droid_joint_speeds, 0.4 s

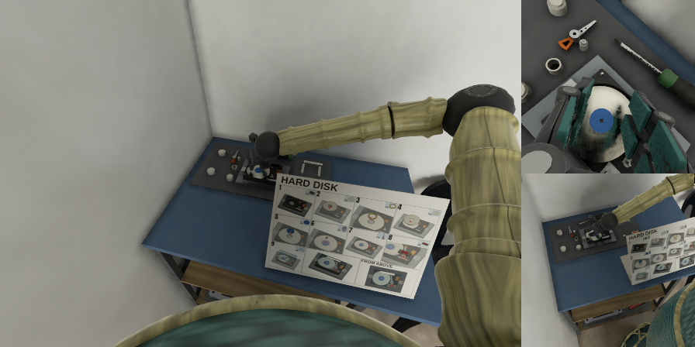R joints 98 39 64 112 50 58 83, 796 -90 75, 57 8 -82, 13 -99 0, 44. Torso joints 669. Base. Head -8 46. Camera 130 -12 699, 69 -9 -72, -13 -99 0

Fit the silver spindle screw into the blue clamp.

[0.03, 0.00, 0.01, 0.01, 0.03, 0.01, -0.01, 0.60, 0.000, 0.000, 0.000, 0.000, 0.00, 0.00]
